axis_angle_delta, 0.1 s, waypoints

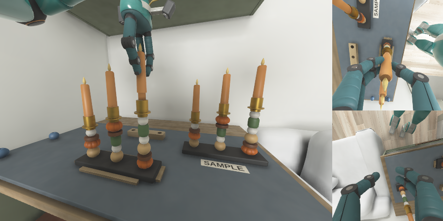R 391 -70 294, 1 -1 -100, -36 93 -1, 34, tips 0 -26 146, 12 25 147, -12 25 147. L 319 308 290, 0 -2 -100, -83 -56 1, 11, tips 0 14 144, 12 -15 146, -12 -13 146. Base. Head 46 11. Camera 170 67 244, 68 70 -19, 72 -70 0

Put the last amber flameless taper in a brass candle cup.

right position: 0.0 0.0 0.0; rotation: 0.56 0.02 0.83 0.4; gripper: 3.4; thumb: 0.0 0.1 0.0; index: 0.0 0.0 0.0; middle: 0.0 0.0 0.0
left position: 0.0 0.0 -0.5; rotation: 0.99 0.13 0.01 0.4; gripper: 0.1; thumb: 0.0 -2.2 -1.1; index: 0.0 1.9 -0.8; middle: 0.0 1.8 -0.8
base: 0.0 0.0 0.0
head: -0.2 0.0
